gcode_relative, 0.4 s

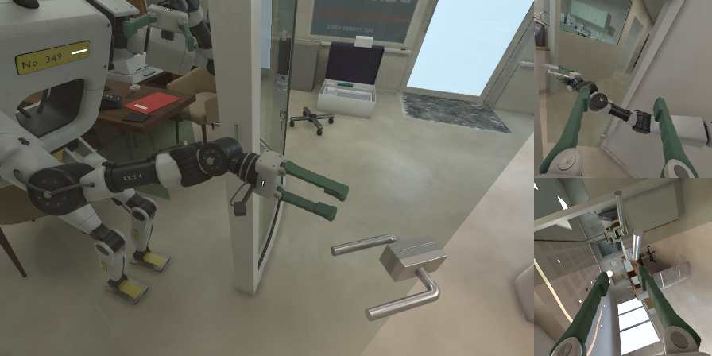R 970 -147 1082, 99 -7 -14, -12 17 -98, 56. L 492 35 1297, 45 -89 -12, -86 -47 21, 124. Camera 957 -523 1422, -24 74 -63, 94 33 3

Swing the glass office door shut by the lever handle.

T1 G91 G1 X-0.2 Y0.1 Z-34.4
